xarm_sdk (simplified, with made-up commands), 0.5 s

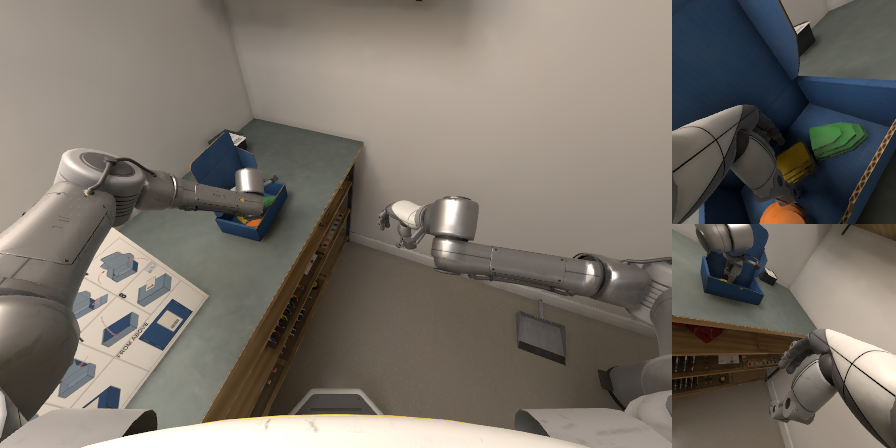R 548 -156 151, 8 4 -100, 90 43 9, 51, tips 13 17 134, 25 84 135, 7 85 135, -11 43 71. L 760 323 20, 1 1 -100, -64 -77 -1, 43, tips 12 -9 134, 16 -89 135, 6 -47 80, -11 -44 71. Base. Head 0 50. Camera 133 -1 702, 63 0 -77, 0 -100 0
right.set_servo_cartesian([547.9, -155.7, 150.6, 174.7, -0.1, 115.8])
right.set_gripper_position(419)
right.move_thumb(13.1, 17.2, 133.9)
right.move_index(25.4, 84.1, 135.4)
right.move_middle(7.0, 85.0, 135.1)
right.move_ring(-10.8, 43.4, 71.3)
left.set_servo_cartesian([760.3, 322.9, 20.3, -179.5, 0.1, -39.7])
left.set_gripper_position(355)
left.move_thumb(11.7, -8.6, 133.9)
left.move_index(16.4, -89.3, 135.1)
left.move_middle(6.5, -46.8, 80.0)
left.move_ring(-10.7, -43.7, 71.0)
base.move(0.0, 0.0, 0.0)
head.move(0.0, 50.4)

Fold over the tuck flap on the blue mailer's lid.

right.set_servo_cartesian([547.9, -155.3, 150.9, 174.6, -0.1, 115.8])
right.set_gripper_position(421)
right.move_thumb(12.6, 17.1, 133.8)
right.move_index(25.1, 84.4, 135.4)
right.move_middle(6.9, 85.1, 135.1)
right.move_ring(-10.8, 43.4, 71.4)
left.set_servo_cartesian([744.7, 294.8, 105.0, -179.1, -0.3, -44.2])
left.set_gripper_position(300)
left.move_thumb(13.2, -14.7, 133.8)
left.move_index(16.4, -87.3, 135.2)
left.move_middle(6.4, -46.9, 80.3)
left.move_ring(-10.7, -43.8, 71.3)
base.move(0.0, 0.1, 0.0)
